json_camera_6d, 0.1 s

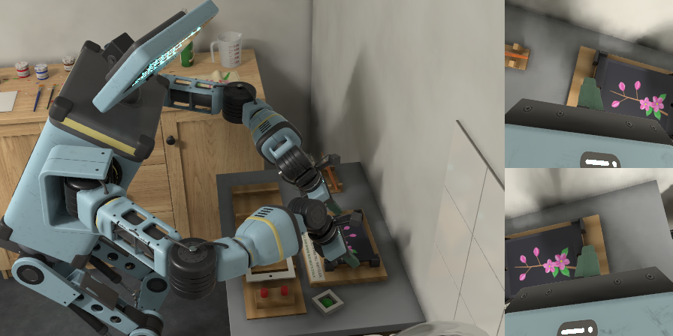R 247 229 1572, 59 61 53, 12 59 -80, 0. L 227 114 1732, 59 61 53, 13 58 -81, 0. Base. Camera 1160, -4 -81 -58
{"right": {"position": [0.247, 0.229, 1.572], "rotation": [0.795, -0.540, -0.276, 0.118, 0.585, -0.802], "gripper": 0.000}, "left": {"position": [0.227, 0.114, 1.732], "rotation": [0.797, -0.544, -0.263, 0.128, 0.577, -0.807], "gripper": 0.000}, "base": [0.000, 0.000, 0.000]}

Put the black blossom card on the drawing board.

{"right": {"position": [0.246, 0.228, 1.567], "rotation": [0.795, -0.541, -0.276, 0.124, 0.590, -0.798], "gripper": 0.000}, "left": {"position": [0.225, 0.109, 1.734], "rotation": [0.799, -0.544, -0.257, 0.128, 0.571, -0.811], "gripper": 0.000}, "base": [0.000, 0.000, 0.000]}
